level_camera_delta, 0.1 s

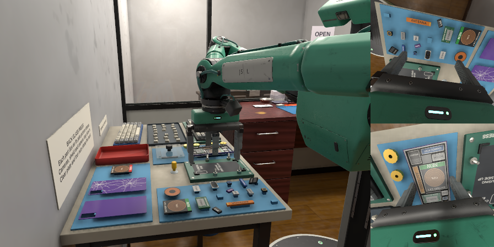R 94 349 896, 0 100 0, 20 0 -98, 75. L 71 259 606, 0 100 -1, -99 0 -15, 110. Base. Camera 377, 0 27 96, 100 1 0

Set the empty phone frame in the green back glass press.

R500493500500500500495 L500500500 B500500500
